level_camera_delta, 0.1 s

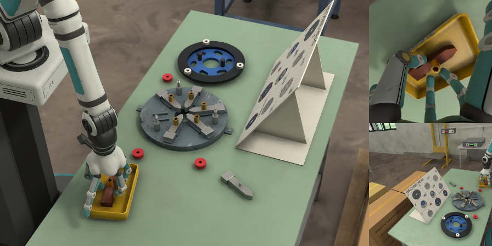R -230 1274 1119, 0 100 0, 99 0 -14, 36, tips 0 -25 146, 112 -36 129, 15 22 147, -16 21 147, -112 -36 129. Base. Camera 2108, -1 68 73, 100 2 0

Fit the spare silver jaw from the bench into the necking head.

R505461500500511499500i500500500m500500500r500501499l500500500 B500500500
